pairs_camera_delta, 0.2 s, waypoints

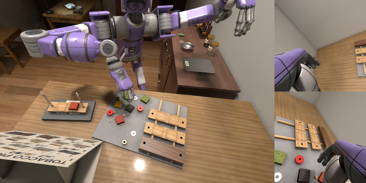R -56 13 637, -7 66 75, 59 64 -50, 57, tips 15 11 124, 24 83 125, 7 83 125, -10 40 66. L 373 -269 540, -4 64 76, -30 -74 61, 96, tips 15 12 123, 21 -106 124, 4 -106 125, -13 -107 122. Base. Camera 1438, 4 -64 -76

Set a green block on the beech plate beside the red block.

R: position x=+44 y=+1 z=+31 rotation rx=+0.1 ry=-4.6 rz=-5.2 thumb thumb_x=+0 thumb_y=+0 thumb_z=+0 index index_x=+0 index_y=-1 index_z=+0 middle middle_x=+0 middle_y=+0 middle_z=+0 ring ring_x=+0 ring_y=+0 ring_z=+0 | L: position x=+0 y=-1 z=+0 rotation rx=-0.1 ry=+0.0 rz=+0.0 | base forward=+0 left=+0 turn_left=+0.0
